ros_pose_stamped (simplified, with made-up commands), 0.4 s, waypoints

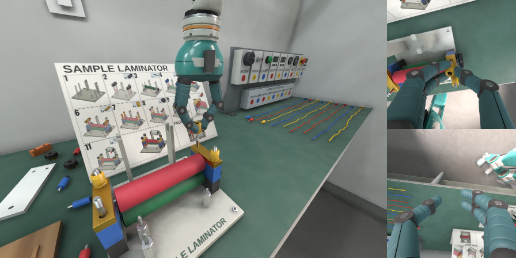R 388 -382 275, 0 0 -100, -71 70 0, 34, tips 0 -26 145, 12 25 147, -12 25 147. L 460 -11 155, 0 1 -100, 34 -94 -1, 5, tips 0 12 145, 12 -10 146, -12 -11 147. Base. Head 0 26. Camera 200 0 266, 90 0 -44, 0 -100 0
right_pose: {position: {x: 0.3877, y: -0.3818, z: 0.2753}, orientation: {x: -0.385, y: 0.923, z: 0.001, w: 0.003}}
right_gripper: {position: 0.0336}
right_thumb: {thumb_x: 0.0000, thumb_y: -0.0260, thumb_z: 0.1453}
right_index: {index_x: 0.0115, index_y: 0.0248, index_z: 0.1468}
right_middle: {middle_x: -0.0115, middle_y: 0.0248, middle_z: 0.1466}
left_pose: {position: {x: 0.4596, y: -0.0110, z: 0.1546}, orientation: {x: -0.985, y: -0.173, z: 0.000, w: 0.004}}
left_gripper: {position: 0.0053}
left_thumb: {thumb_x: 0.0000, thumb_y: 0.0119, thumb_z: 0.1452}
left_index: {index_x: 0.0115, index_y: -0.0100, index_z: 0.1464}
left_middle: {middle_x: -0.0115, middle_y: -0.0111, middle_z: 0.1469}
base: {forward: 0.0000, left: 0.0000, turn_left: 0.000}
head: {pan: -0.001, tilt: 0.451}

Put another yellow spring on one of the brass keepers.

right_thumb: {thumb_x: 0.0000, thumb_y: -0.0262, thumb_z: 0.1452}
right_index: {index_x: 0.0115, index_y: 0.0249, index_z: 0.1471}
right_middle: {middle_x: -0.0115, middle_y: 0.0249, middle_z: 0.1469}
left_pose: {position: {x: 0.4597, y: -0.0113, z: 0.1349}, orientation: {x: -0.985, y: -0.174, z: 0.000, w: 0.004}}
left_gripper: {position: 0.0000}
left_thumb: {thumb_x: 0.0000, thumb_y: -0.0005, thumb_z: 0.1399}
left_index: {index_x: 0.0115, index_y: -0.0016, index_z: 0.1433}
left_middle: {middle_x: -0.0115, middle_y: 0.0002, middle_z: 0.1424}
head: {pan: -0.002, tilt: 0.451}
